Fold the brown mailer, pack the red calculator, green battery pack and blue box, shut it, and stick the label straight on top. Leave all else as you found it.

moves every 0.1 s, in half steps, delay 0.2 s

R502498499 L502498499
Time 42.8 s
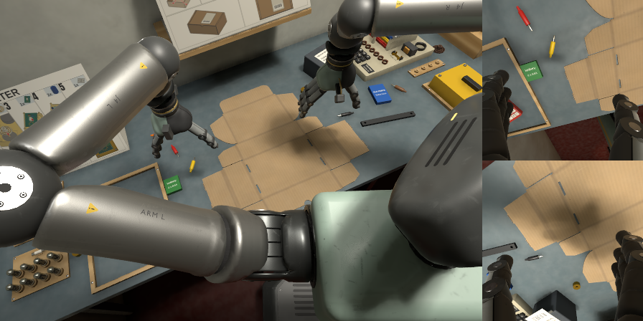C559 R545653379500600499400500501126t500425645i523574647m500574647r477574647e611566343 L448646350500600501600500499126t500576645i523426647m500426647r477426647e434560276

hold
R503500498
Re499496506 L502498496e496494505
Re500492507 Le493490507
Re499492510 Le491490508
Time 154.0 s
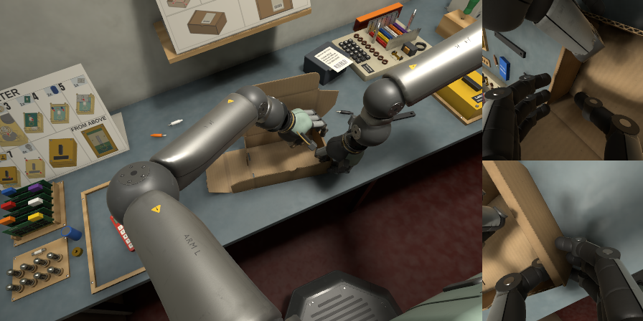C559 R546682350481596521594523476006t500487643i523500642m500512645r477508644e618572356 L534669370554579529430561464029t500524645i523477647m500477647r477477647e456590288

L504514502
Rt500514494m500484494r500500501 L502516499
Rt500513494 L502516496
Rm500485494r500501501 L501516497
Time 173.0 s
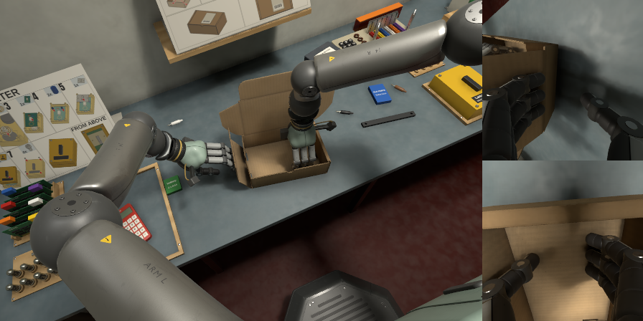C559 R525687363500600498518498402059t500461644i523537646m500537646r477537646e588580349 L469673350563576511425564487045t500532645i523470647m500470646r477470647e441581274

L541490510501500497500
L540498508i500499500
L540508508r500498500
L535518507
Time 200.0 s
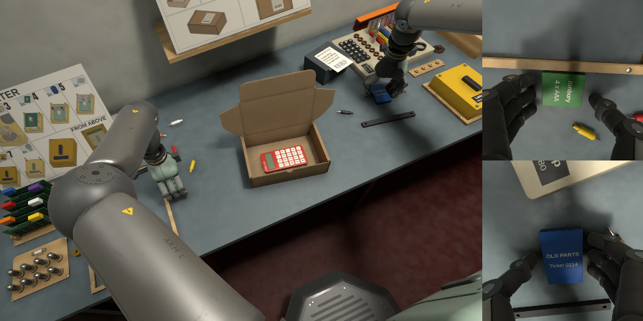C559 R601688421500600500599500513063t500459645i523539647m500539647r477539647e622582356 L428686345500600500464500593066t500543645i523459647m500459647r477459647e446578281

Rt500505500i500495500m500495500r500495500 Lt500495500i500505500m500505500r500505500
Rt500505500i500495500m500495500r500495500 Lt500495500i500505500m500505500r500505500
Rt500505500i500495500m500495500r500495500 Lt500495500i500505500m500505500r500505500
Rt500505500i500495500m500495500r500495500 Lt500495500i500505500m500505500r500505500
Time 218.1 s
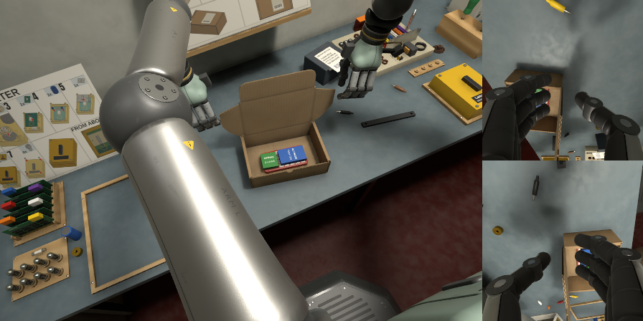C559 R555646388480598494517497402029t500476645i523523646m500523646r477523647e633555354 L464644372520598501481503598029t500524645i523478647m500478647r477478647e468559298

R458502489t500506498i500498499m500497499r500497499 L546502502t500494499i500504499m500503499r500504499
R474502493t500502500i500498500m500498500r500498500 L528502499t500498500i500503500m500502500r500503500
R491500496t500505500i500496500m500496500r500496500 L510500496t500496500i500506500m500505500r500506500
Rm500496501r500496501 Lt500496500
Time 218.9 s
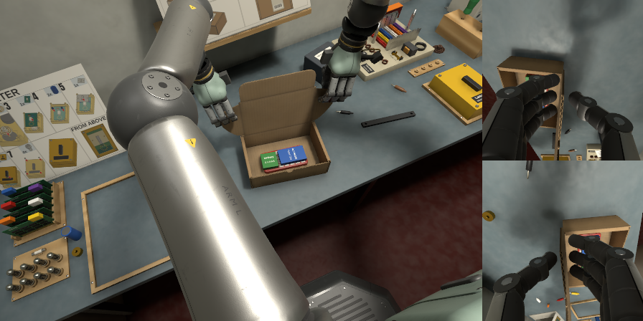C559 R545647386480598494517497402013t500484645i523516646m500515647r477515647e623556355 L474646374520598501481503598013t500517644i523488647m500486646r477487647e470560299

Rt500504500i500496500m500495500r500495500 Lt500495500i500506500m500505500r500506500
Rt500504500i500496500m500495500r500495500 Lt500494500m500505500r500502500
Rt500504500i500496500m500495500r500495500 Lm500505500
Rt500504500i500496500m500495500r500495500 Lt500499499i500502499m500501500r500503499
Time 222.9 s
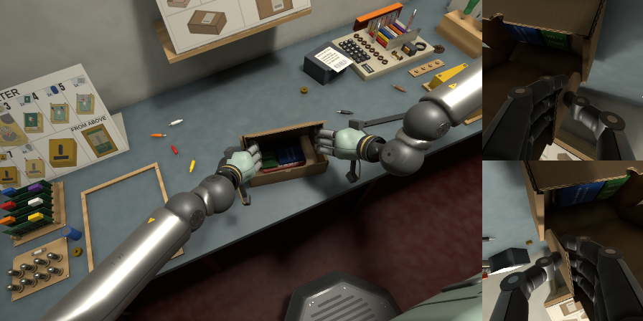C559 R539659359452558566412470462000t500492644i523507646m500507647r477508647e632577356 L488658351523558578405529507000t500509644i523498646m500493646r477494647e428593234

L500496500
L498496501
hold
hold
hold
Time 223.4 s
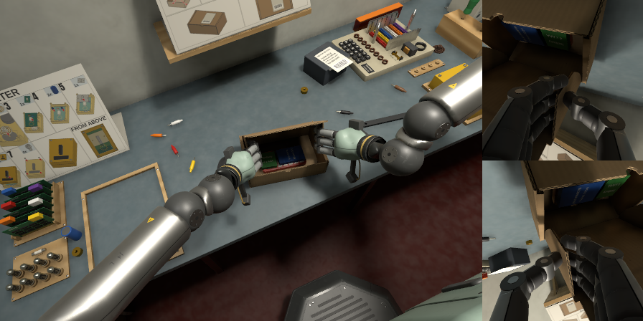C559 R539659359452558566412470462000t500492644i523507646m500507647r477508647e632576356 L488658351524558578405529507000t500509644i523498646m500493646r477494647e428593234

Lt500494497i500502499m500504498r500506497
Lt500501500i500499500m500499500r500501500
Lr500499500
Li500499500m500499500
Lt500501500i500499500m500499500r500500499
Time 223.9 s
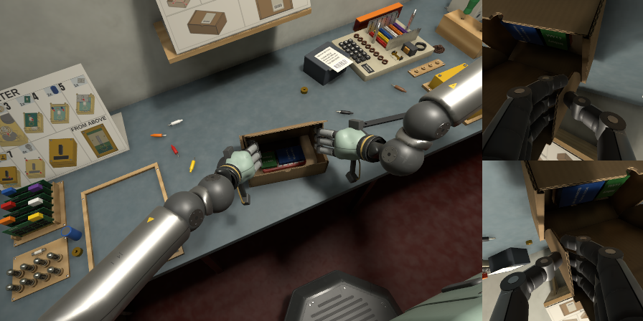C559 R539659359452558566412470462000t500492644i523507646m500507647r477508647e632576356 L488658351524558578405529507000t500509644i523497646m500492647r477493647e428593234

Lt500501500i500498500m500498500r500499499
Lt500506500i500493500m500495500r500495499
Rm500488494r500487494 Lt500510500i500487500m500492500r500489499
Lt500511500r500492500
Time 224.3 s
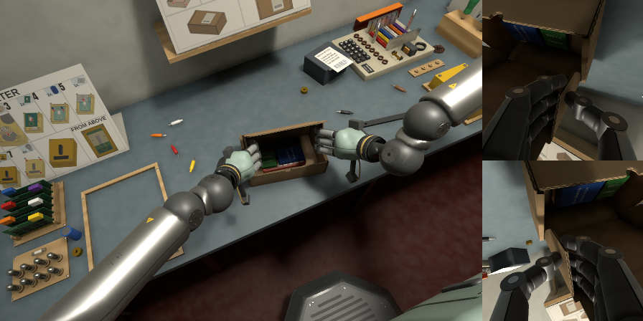C559 R539659359452558566412470462000t500492644i523507646m500507647r477507647e632576356 L488658351524558578405529507003t500511644i523496646m500491647r477491647e428593234

Lt500510500
Lt500505500r500499500
Lt500499501
Lt500496501
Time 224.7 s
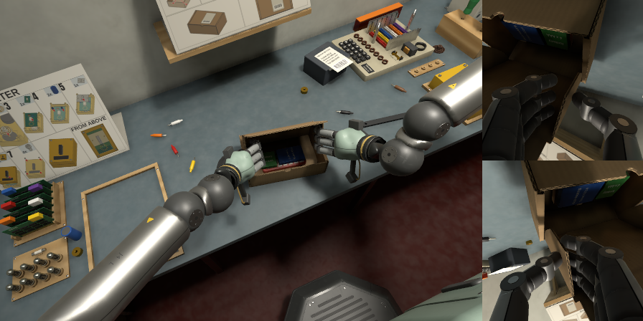C559 R539659359452558566412470462000t500492644i523507646m500507647r477507647e631576356 L488658351524558578405530507021t500522644i523484646m500483647r477483647e428593234

hold
Lt500497500
Lt500499500i500499500m500499500r500499500
L503486489501500502500t500504500i500495500m500495500r500495500
L503466475502504503500t500505500i500494500m500494500r500494500
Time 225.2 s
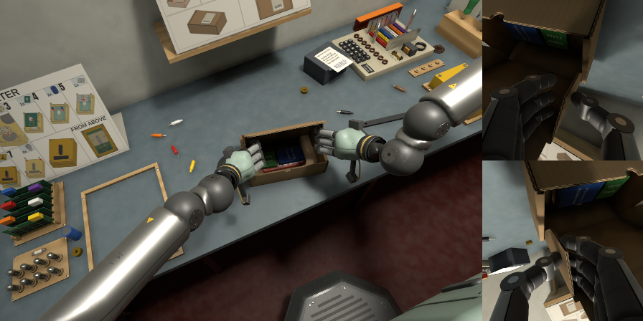C559 R539659359452558566412470462000t500491644i523507646m500507647r477507647e631576356 L488658351524558578405530507019t500520645i523483646m500483647r477483646e428593234

Rt500511496m500487494 L502452466501506506500
L503450463500504504500t500500499i500500501m500500499r500500501
L508452467493496488500t500502500i500498500m500498500r500498500
L513458475478484464500t500502500
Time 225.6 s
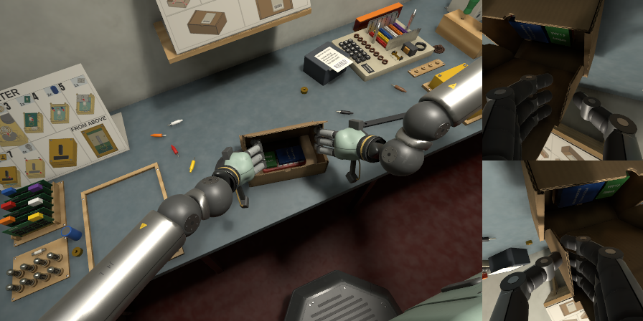C559 R539659359452558566412470462000t500491644i523507646m500507647r477507647e631576356 L488653347524557578404528509026t500523645i523479646m500479647r477479647e427590230

L516458480468476449500
L517460482462472443500e495470508
L517462482462472443500
L517460485464472442500r500499500
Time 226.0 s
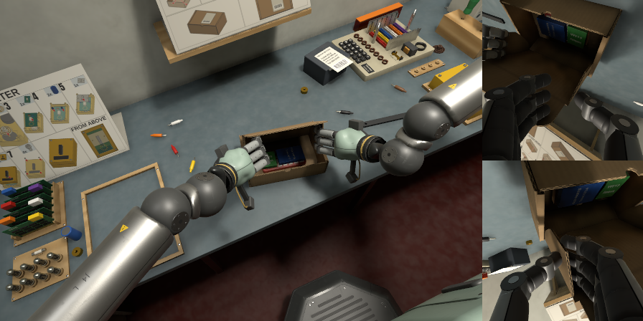C559 R539659358452558566412471462000t500491644i523507646m500507647r477507647e631576356 L490642340530562573413549495030t500525645i523477646m500477647r477477647e426584226

L520462487463472441500
L528464492463472441500
L544472506464474442500
L560480521464474442500
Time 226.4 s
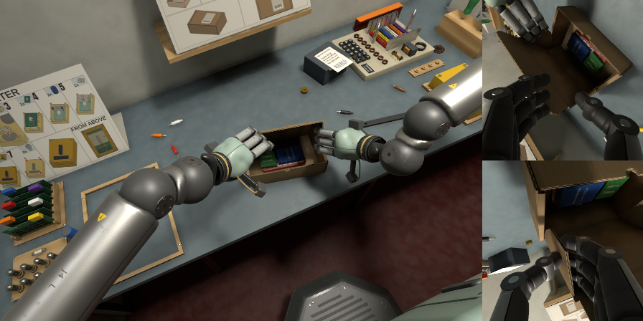C559 R539659359452558566412471462000t500491644i523507646m500507647r477507647e632577356 L494634336544564563446575462031t500525645i523476646m500476647r477476646e426580226

L570484532463474441500
L572486533463474441500t500499500m500501500
L561494530472480456500
L546508525486490478500t500495499i500502500m500502500r500502500
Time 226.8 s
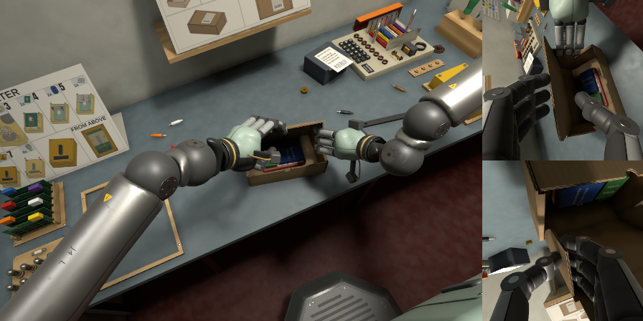C559 R539659359452558566412471462000t500491644i523507646m500507647r477507647e632577356 L506629340560557556491574433031t500525645i523476646m500476647r477476646e426583234

L534516524496496493500t500499500i500501500m500501500e510514539
L528522522t500497499m500501500r500501500e512514538
Ri500495498r500486493 L527524524t500501500i500501500r500501500e512512538
L527524524t500500501i500499500e512516535
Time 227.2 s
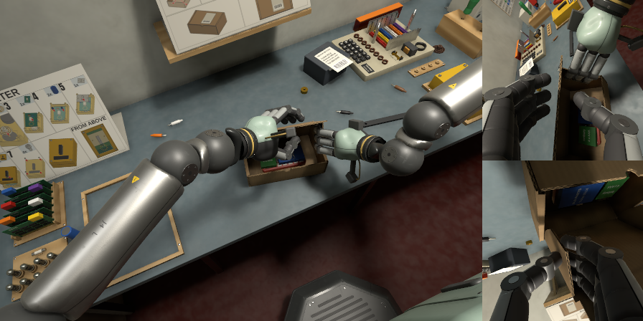C559 R539659358452558566412471462000t500491644i523507646m500507647r477507647e632577356 L516630345567551554512564424028t500523645i523477646m500478647r477477646e429588243

L521516518t500497500i500503500m500504500r500503500
Lt500496500i500504500m500505500r500505500
Lt500495500m500505500
Lt500495500i500504500m500505500r500505500
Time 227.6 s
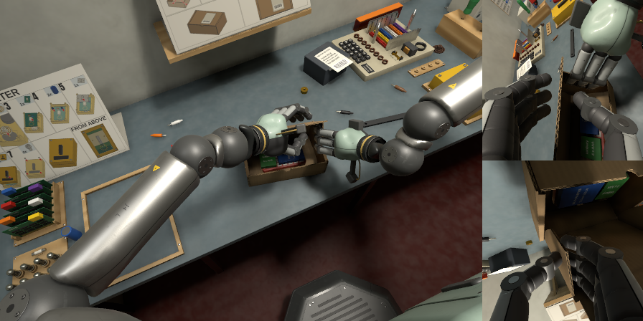C559 R539659358452558566412471462000t500491644i523507646m500507647r477507647e631576356 L522635351567551554513564424027t500523645i523477646m500478647r477478646e431591250

Lt500495500i500504500m500505500r500505500
R503502501 Lt500495500i500504500m500505500r500505500
Lt500495500i500504500m500505500r500505500
Rt500510496m500486493 Lt500495500i500504500m500505500r500505500
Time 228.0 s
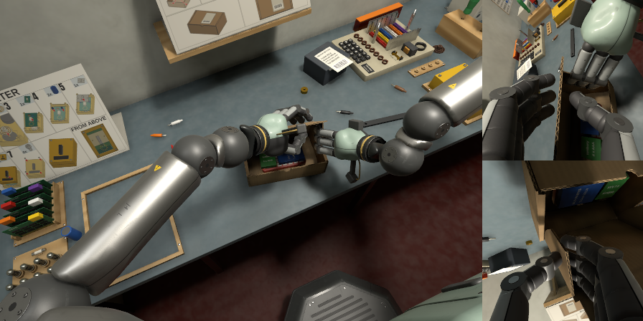C559 R539659358452558566412471462000t500491644i523507646m500507647r477507647e631576356 L522636351566551554513564424016t500518645i523482646m500484647r477483646e431591250

Lt500495500i500504500m500505500r500505500
Lt500495500i500504500m500506500r500505500
R503502501 Lt500495500i500504500m500501500r500505500
Lt500495500i500504500r500501500
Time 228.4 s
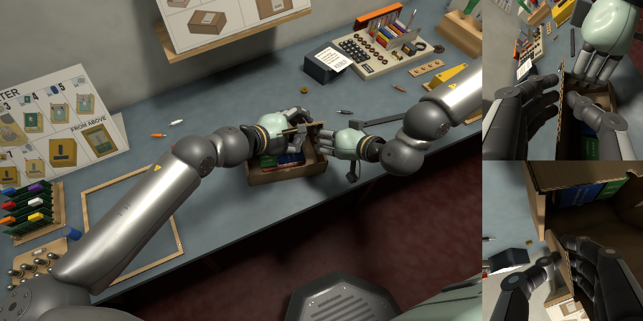C559 R539659358452558566412471462000t500491644i523507646m500507647r477507647e631576356 L522636351566551554513564424005t500512645i523487646m500489647r477489647e431591250

Lt500501500i500504500r500499500
Lt500501499i500505500
Lt500498499i500500499m500502499r500502499
Lt500489496i500503499m500506498r500507498
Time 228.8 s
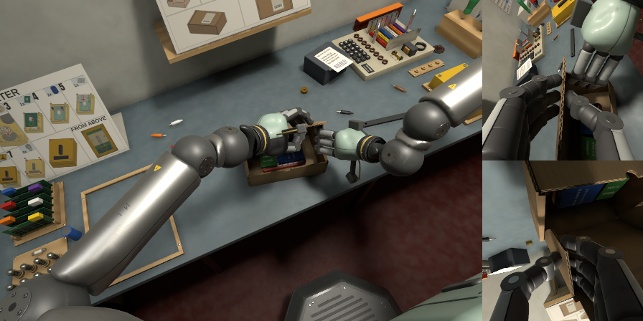C559 R539659358452558566412471462000t500491644i523507646m500507647r477507647e631576356 L522636351566551554513564424001t500509645i523490646m500490647r477491647e431591250

Lt500481492i500506497m500510496r500510496
Rt500505498i500498499m500493497r500493497 Lt500478489i500510496m500512495r500512495
Rt500499500i500501500m500500501r500500501 Lt500480489i500510495
Rm500501500r500501500 Li500511495r500512495
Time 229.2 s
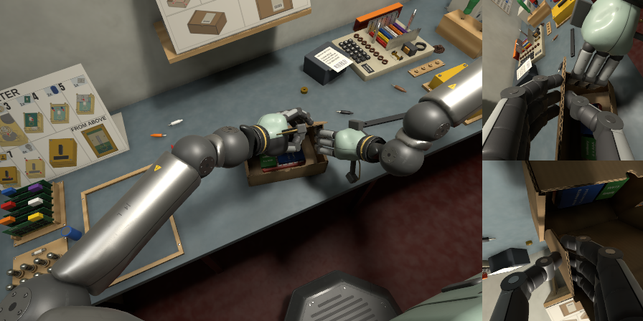C559 R539659358452558566412471462000t500491644i523507646m500507647r477507647e631576356 L522636351566551554513564424000t500508645i523491646m500491647r477491647e431591250

Rt500499500i500501500
Rt500499500i500501500m500501499r500500499
Rt500498500i500502500m500501499r500501499
Rt500494500i500505500m500506499r500505499
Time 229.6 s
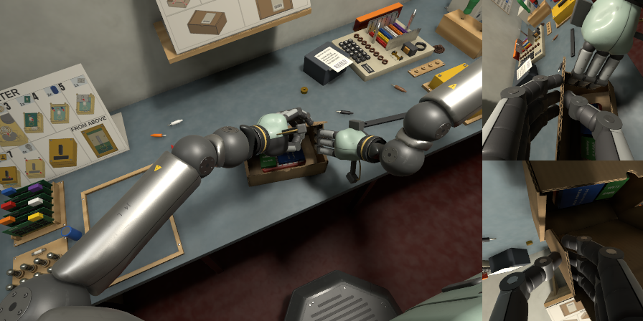C559 R539659358452558566412470462001t500490644i523508646m500508647r477509648e631576356 L522636351566551554513564424000t500507645i523492646m500492647r477492647e431591250

Rt500490500i500508500m500509500r500509499
Rt500489500m500508500r500507500
Rt500492500
Rt500499500r500501500
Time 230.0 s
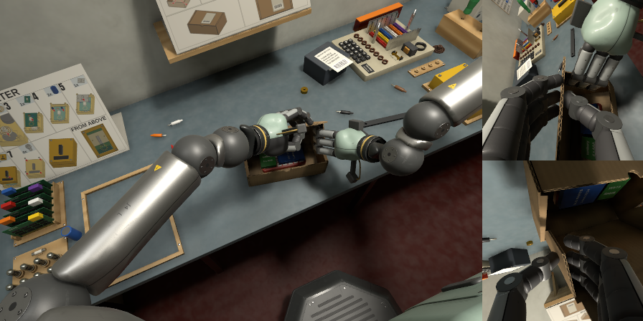C559 R539660359452558566412471462006t500487644i523511646m500511646r477512647e631576356 L522636351566551554513564424000t500507645i523492646m500492647r477492647e431591250

hold
hold
hold
hold
Rt500499500i500502500m500501500r500501500
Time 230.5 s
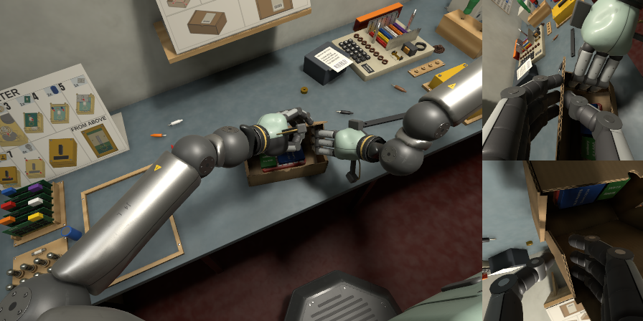C559 R539660359452558566412471462019t500481644i523517646m500517646r477517646e631576356 L522636351566551554513564424000t500507645i523492646m500492647r477492647e431591250

R501488490502500499500t500495500i500505500m500505500r500505500
R501474476502498499500i500506500r500506500
R503468470503498498500e532592483
R501472476e524602478
R502480485502500499500m500501500e516594473
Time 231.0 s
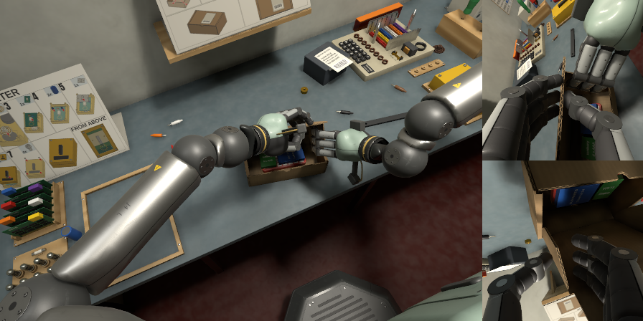C559 R539657356452558566412471461025t500478644i523520646m500521646r477520646e634582355 L522636351566551554513564424000t500507645i523492646m500492647r477492647e431591250

R499482484502498499500m500501500e508596464
R499482484502498499500e507614451
R498480485e504628431
R506482491502500499500t500498500i500502500m500502500r500502500e511616423
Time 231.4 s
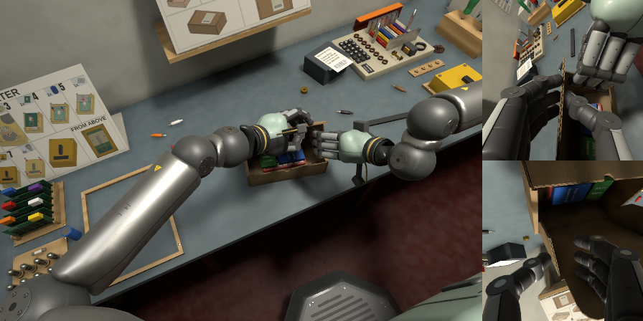C559 R539652352452558566413473459029t500476644i523523646m500523647r477523646e639604349 L522636351566551554513564424000t500507645i523492646m500492647r477492647e431591250

R530484507492500503500t500494500i500505500m500505500r500505500e555512475
R550482523481496507500t500491500i500509500m500508500r500508500e606422511
R555478532473494510500t500489500i500511500m500511500r500511500e619410506
R553482540464490513500t500488500i500512500m500512500r500512500e617424479
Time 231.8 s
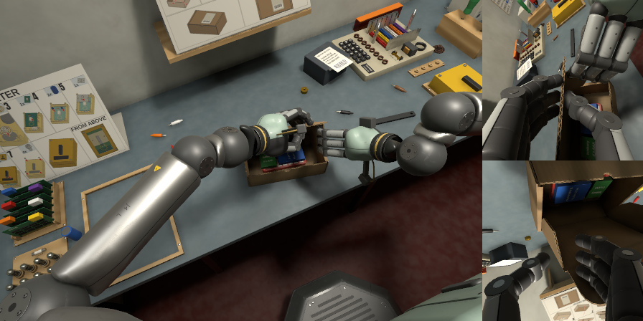C559 R543649353451560563413471460034t500473645i523525647m500525647r477526646e645622337 L522635351566551554513564424000t500507645i523492646m500492647r477492647e431591250

R549486556457486518500t500489500i500510500m500511500r500512500 Lt500482490m500513494r500513494
R527502570449482520500i500507500m500507500r500509500 L501504494511502503500
R496520585442478520500r500504500 L501506494526502507500
R476530586442478520500r500499500 L499508494533502508500
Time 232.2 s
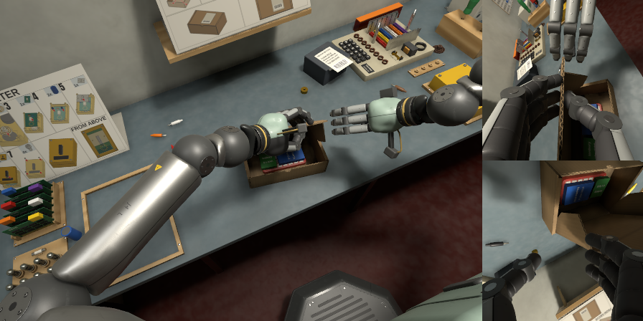C559 R554648362441570539420452464059t500462645i523538647m500538647r477539647e670605334 L522635351566551555512565425000t500507645i523491646m500492647r477492646e431591250

R469532576445480518500r500499500e435504543 L497508495532502506500r500511495
R471530567451482516500e422488553 L498508497530502507500
R456530558459484514500e398492556 L500508496534502509500i500514494r500509496
R434534546464488511500e373498553 L499510494537504510500
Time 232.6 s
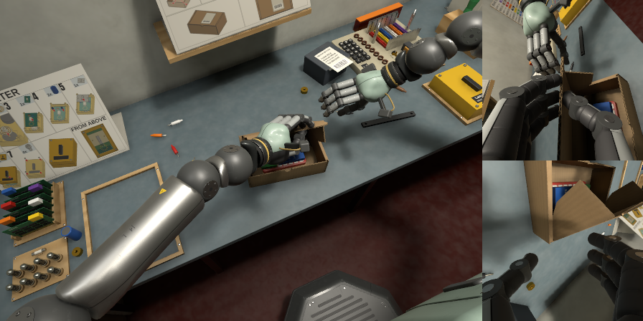C559 R549655379428569498433429478064t500459645i523540647m500540647r477541647e665604338 L522637351565541564508581442000t500507645i523489647m500492646r477494646e431595244

R417534533471490506500e358494544 L500510493537504510500
R407532525477494505500e348488536 L500508493537502510500i500517493r500506497
R415530511486496504500e369488521 L500510493535500511500
R437524497495496503500 L500510493533500512500
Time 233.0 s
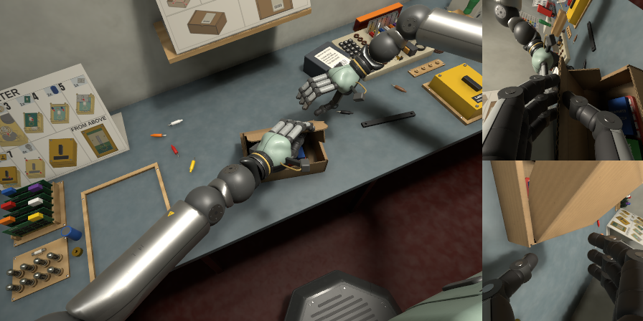C559 R533662388424559473440420492064t500458645i523540647m500540647r477541647e639602349 L522639350564527572500593464000t500507645i523487647m500492646r477496645e431600239

R458518486502496503500 L503508493533500512500i500519491r500504498
R473514479509494504500 L503508493532500513500
R488510477512494504500 L502510496532498513500i500520491r500502499
R499502479512492504500 L502512496532498513500
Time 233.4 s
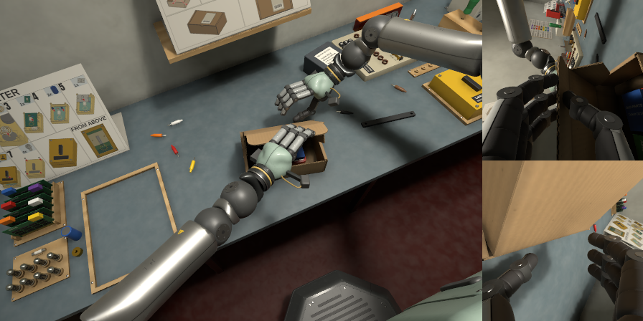C559 R519667387424556468443418492064t500458645i523540647m500540647r477541647e619601351 L522641349563514576494599488000t500507645i523486647m500492647r477497645e433605236

R505498485509494504500 L502512496529498513500
L503514498525498513500i500522491r500501500
R503500493 L502516499520498513500e509514511
R503498493 L502518499518496514500
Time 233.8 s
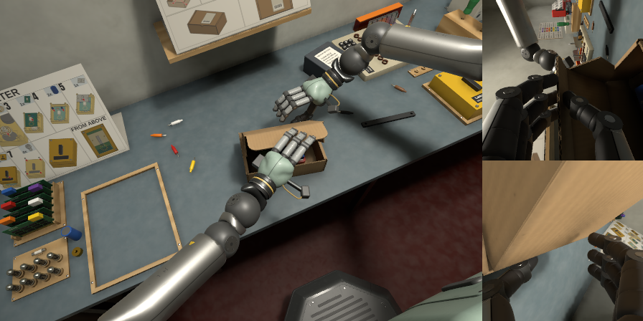C559 R518668384424556469446418483064t500458645i523540647m500540647r477541647e621604351 L522643348562503578487599507000t500507645i523486647m500492647r477497644e435611235

L501518502518496514500
Rt500499501 L503520501518496514500
R502498496 L502518503520494513500i500519492
L501518506520492513500
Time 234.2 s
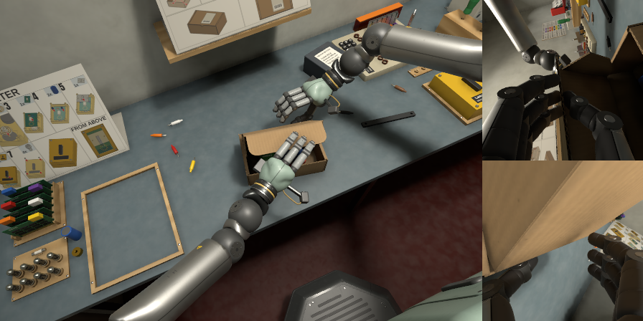C559 R518668383424557469446418483064t500458645i523540647m500540647r477541647e622604350 L522647348560497580477595522000t500508645i523488647m500492646r477496645e437614236

L501518509520492513500
Rt500499500 L501516509520492513500i500516493
L501516509520492513500
L501518509520492513500
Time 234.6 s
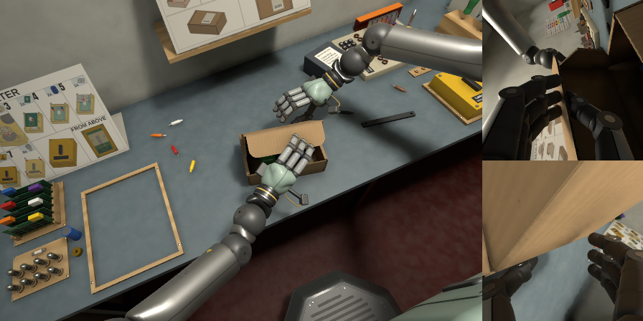C559 R518668383423557469446418483064t500458645i523540647m500540647r477541647e622604350 L522651349558490581468589533000t500508645i523490646m500492646r477495646e440620238

L503514508514494510500
L502508503506496506500
hold
hold
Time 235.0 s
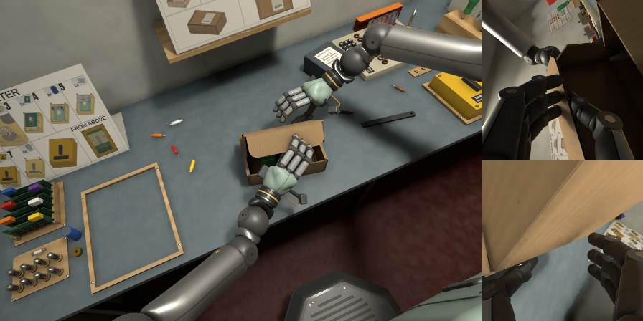C559 R518668383424557469446418483064t500458645i523540647m500540647r477541647e622604350 L522653351555483582460580544000t500508645i523490646m500492646r477494646e444625240

Li500513494m500511495r500505498
R501500494500498500500 L500504504496498500500t500490496i500507498m500505498r500503500
R503500493501498502500t500498499 L500506504493498500500t500501500i500501500m500501500r500500501
R503498493503498501500 L499508506493498500500i500499500m500499500r500499500
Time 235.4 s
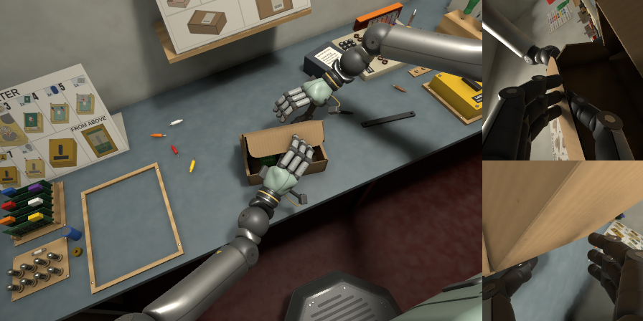C559 R518668383424557469446418482064t500458645i523540647m500540647r477541647e622604350 L522654351554482582459580544000t500508645i523490646m500492646r477494646e445625240

R503500493503498501500 L499510506494498501500
R503500493503496501500 L500510504493498500500t500500499i500499499m500500499
R503500493503496501500t500499500 L502508503490498499500t500499499i500501499m500502499
R503498493501498502500t500499500 L503508501482496497500t500503500i500497500m500500499r500501499
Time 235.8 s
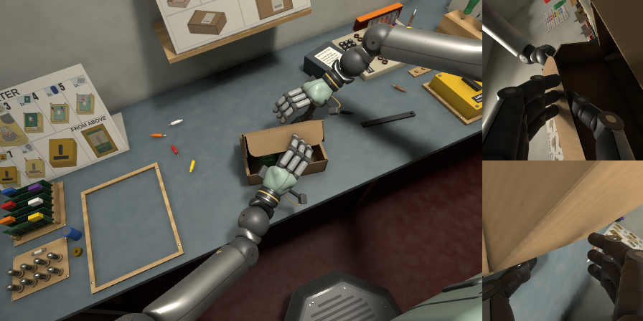C559 R518668383424557469447418479065t500458644i523540647m500540647r477541647e623604350 L521655352553485583458581541005t500510646i523488646m500488647r477489647e445625240

R503500493502498503500 L504508500472492496500t500509499i500493501m500496499r500498499e487484499
R503500493504496502500 L508508495464488494500t500514499i500489501m500492499r500496498e485480498
R503500493503496501500t500500501 L510508494457486492500t500514499i500487501m500487499r500494498
R502500492503498501500 L509508492454486491500t500509500m500487499r500495498
